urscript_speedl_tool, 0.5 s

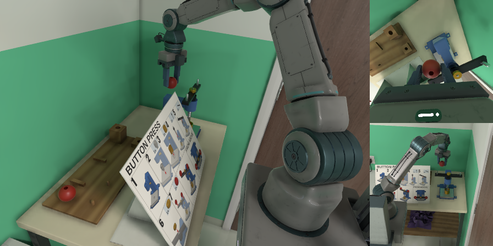R -19 333 837, 1 100 1, 64 -1 77, 47. Base. Camera 594, 6 52 85, 99 -11 0

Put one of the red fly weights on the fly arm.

speedl(in_tool([-0.022, 0.223, -0.045, 0.00, -0.01, -1.42]), a=5)
rq_move(170)
set_base([0.000, 0.000, 0.000])
